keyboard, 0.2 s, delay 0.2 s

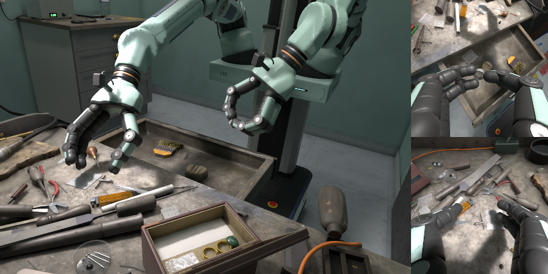R -202 318 503, -19 68 -71, -92 14 38, 73, tips 0 -48 177, 15 47 178, -15 47 178. L 82 276 624, -59 80 -11, -46 -23 86, 10, tips 0 19 159, 15 -15 160, -15 -12 160. Camera 453, 3 45 89, 100 -6 0

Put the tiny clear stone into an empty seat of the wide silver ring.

R> d1 f1 s1 L> d9 r6 s4 i5 q2 j6 x10 index 0 1 0
